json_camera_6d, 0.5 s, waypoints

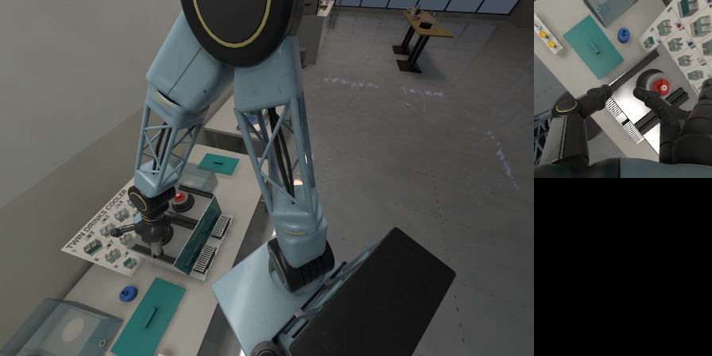R -407 235 652, -37 70 61, -52 -70 49, 35, tips 0 -30 176, 30 125 157, 0 28 178, -30 124 157. Base. Camera 993, 0 -63 -78
{"arm": {"position": [-0.407, 0.235, 0.652], "rotation": [-0.766, 0.133, -0.629, -0.523, -0.699, 0.488], "gripper": 0.035, "thumb": [0.000, -0.030, 0.176], "index": [0.030, 0.125, 0.157], "middle": [0.000, 0.028, 0.178], "ring": [-0.030, 0.124, 0.157]}, "base": [0.000, 0.000, 0.000]}

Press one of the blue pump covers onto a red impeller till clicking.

{"arm": {"position": [-0.409, 0.235, 0.653], "rotation": [-0.767, 0.133, -0.628, -0.523, -0.696, 0.491], "gripper": 0.034, "thumb": [0.000, -0.030, 0.176], "index": [0.030, 0.125, 0.156], "middle": [0.000, 0.028, 0.178], "ring": [-0.030, 0.124, 0.157]}, "base": [0.011, 0.001, 0.102]}
